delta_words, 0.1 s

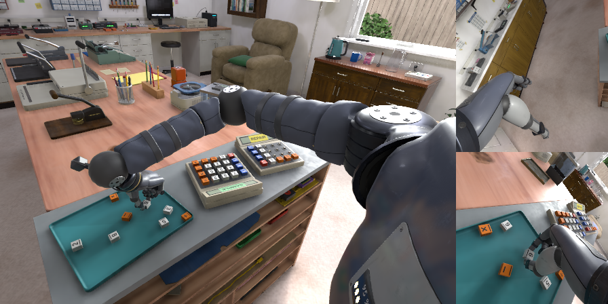R -202 501 489, 0 100 0, 29 0 96, 6, tips 15 32 124, 16 62 125, 6 44 72, -10 40 64, -21 39 57. L -258 241 -26, 0 100 0, 98 0 -19, 96, tips 15 12 123, 21 -106 124, 4 -106 125, -13 -107 122, -28 -104 102. Base. Camera 534, 3 55 84, 100 -6 0

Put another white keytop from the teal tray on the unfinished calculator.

R right 8 up 23 away 6 ccw 8 close 6t501512497i502488497m500500497r500500497l501500498 L right 0 B500500500
